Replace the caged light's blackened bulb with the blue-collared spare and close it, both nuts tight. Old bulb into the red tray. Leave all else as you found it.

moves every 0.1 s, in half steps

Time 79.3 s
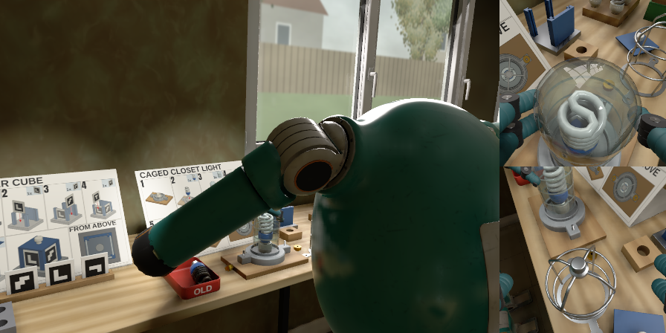C511 R575578550428568487482500598123t500429646i512569647m488569647e683526526 L515590524537557573589500454074t500548645i512457647m488458647e459573418

L500500500
hold
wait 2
R498512495 L499502502
R497528492500498500500 L499506502498500499500
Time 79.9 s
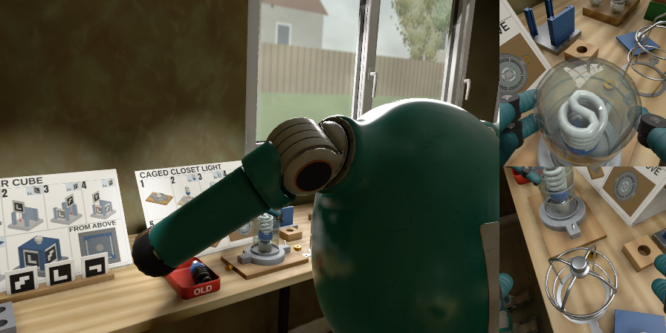C511 R574580549428568487482500598123t500429646i512569647m488569647e683527526 L515591524537557573589500454074t500548645i512457647m488458647e459573418

R491546491 L498510504496502500500
R487556491e487534509 L498510504496500500500
R480558492501500498500 L497510501498500499500
R475556492 L498512499
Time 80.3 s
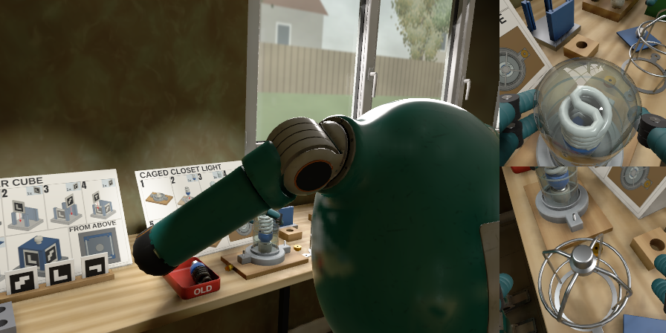C511 R571592548428568486481500598123t500429646i512569647m488569647e681534528 L515593525538559571589498454074t500548645i512457647m488458647e459573419

R473554491 L498512499
R474550493 L500510500
R479538496500500500500 L500508500
R486524497 L500506500
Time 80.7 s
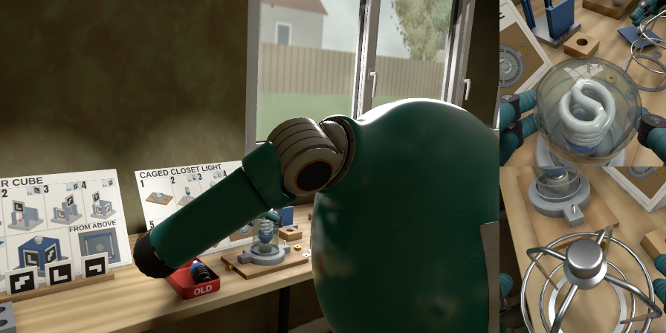C511 R566601546428568486481500598123t500429646i512569647m488569647e676544530 L515595525538559572589499454074t500548645i512458647m488458647e460574418

R494512499
hold
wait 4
R502498501
hold
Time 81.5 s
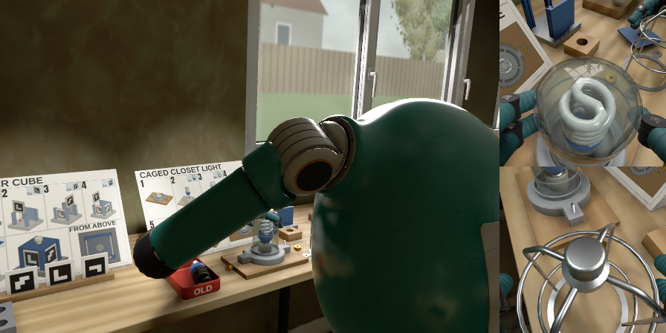C511 R565602546428568486481500598123t500429646i512569647m488569647e676545530 L515595525538559572589499454074t500548645i512458647m488458647e460574418

R499498502
hold
hold
R498498504t500505500i500496500m500496500 Lt500490500i500509499m500507500
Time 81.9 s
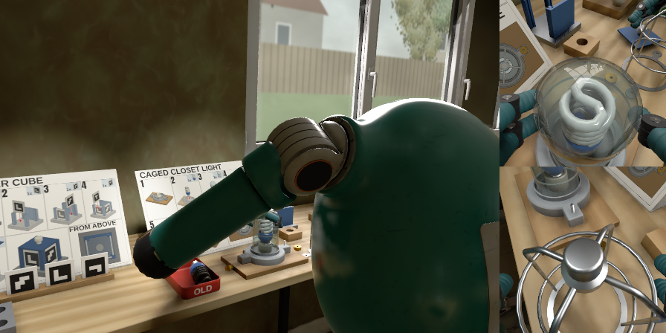C511 R565602546428568486481500598123t500429646i512569647m488569647e676545530 L515595525538559572589499454074t500548645i512458647m488458647e460574418

R495496504t500513500i500488500m500488500 Lt500497500i500503500m500502500
R495496504i500488500m500488500 Lt500501500i500499500m500499500
Rt500509500i500488500m500489500 L502502501t500502500i500498500m500498500
Rt500505500i500488500m500488500 Lt500503500i500497500m500497500
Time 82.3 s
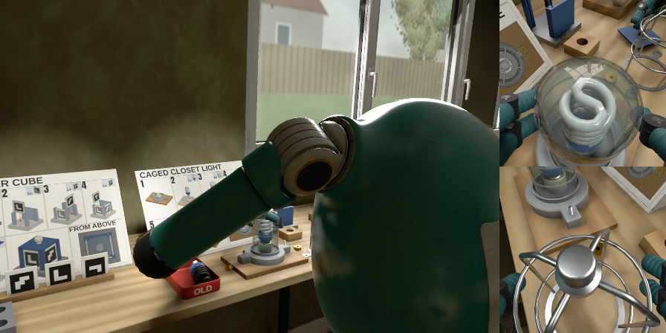C511 R565601547428568486481500598099t500441646i512557647m488557647e675545530 L515595525538559571589499454077t500550645i512456647m488457647e460574418

Rt500498500i500494500m500494500 L500500500t500504500i500496500m500496500
Rt500497501i500499501m500499501 L497496496t500510500i500486500m500486500
Rt500504502i500496501m500499501 L493494487t500507500i500488500m500488500
Rt500512502i500493501m500494501 L488490476
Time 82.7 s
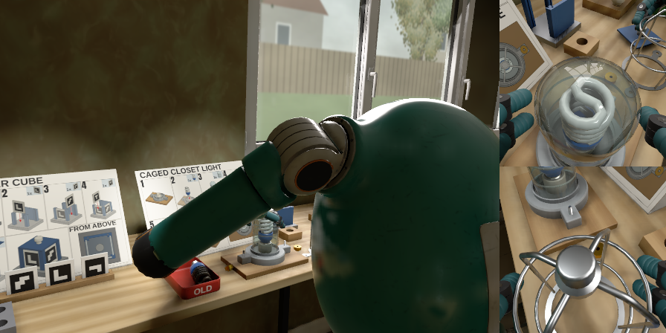C511 R565601547428568486481500598097t500439646i512554647m488552647e675545530 L514595524538559571589498454095t500558645i512446647m488446647e459573417

L482486469
R500494500t500515500i500487500m500490499 L479480462
R500484500i500485500m500491499 L477480457
R500460500 L474478455
